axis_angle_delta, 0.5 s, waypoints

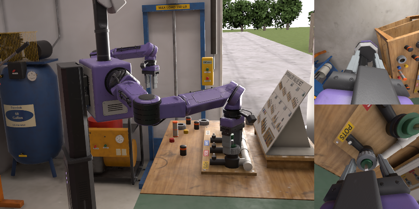R 395 -524 79, 0 0 -100, 90 43 0, 67. L 390 309 186, 0 0 -100, 50 -87 0, 41. Base. Camera -308 -1578 553, 35 91 -23, 93 -37 -4

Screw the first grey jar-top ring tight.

right position: 0.0 0.0 0.0; rotation: 0.01 0.00 1.00 56.3
left position: 0.0 0.0 0.0
base: 0.0 0.0 0.0
